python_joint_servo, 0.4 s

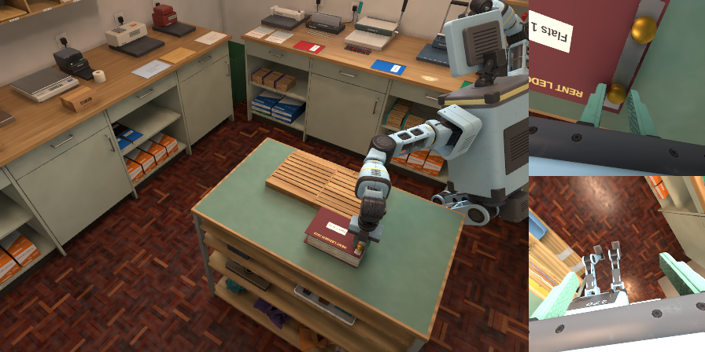R joints 164 41 -86 99 -49 115 -111, 382 -202 434, 0 0 -100, 0 -100 0, 110. L joints 123 77 89 59 -92 -88 167, -84 820 92, -1 1 -100, -84 -54 1, 30. Torso joints 373. Base. Camera -545 1513 1166, 62 -37 -69, -52 -86 0
right.servo_j([2.857, 0.710, -1.497, 1.724, -0.848, 2.003, -1.939])
right.gripper.move(0.110)
left.servo_j([2.139, 1.342, 1.554, 1.026, -1.604, -1.535, 2.919])
left.gripper.move(0.030)
torso.move(0.373)
base.move(0.000, 0.000, 0.000)

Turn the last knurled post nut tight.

left.servo_j([2.139, 1.342, 1.554, 1.025, -1.604, -1.535, 2.918])
left.gripper.move(0.016)
